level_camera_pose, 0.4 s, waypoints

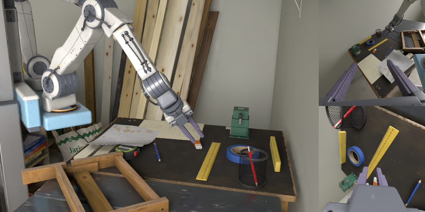R 122 432 1094, 54 79 31, -82 57 -3, 22. L -184 130 1572, 63 53 -57, -73 14 -67, 80. Camera 539, 0 29 96, 100 0 0
R531608523554579531418557497022 L454532643563553443427514433080

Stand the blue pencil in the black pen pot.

R512613531530572562405526516022
